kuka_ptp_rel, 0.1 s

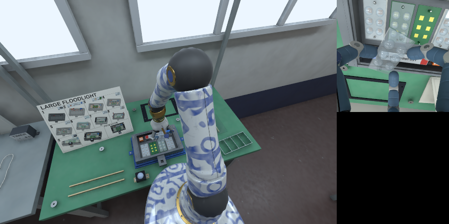R joints -1 28 8 124 -12 29 -48, 429 45 906, 0 -3 -100, 38 92 -3, 48, tips 0 -34 135, 26 17 135, -26 17 135. Torso joints 586. Base. Camera 14 128 1605, 61 -19 -77, -29 -96 0

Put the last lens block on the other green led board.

PTP_REL {A1 -2.80, A2 0.78, A3 0.67, A4 0.81, A5 -2.03, A6 -1.15, A7 -0.14}
GRIP(33.5)
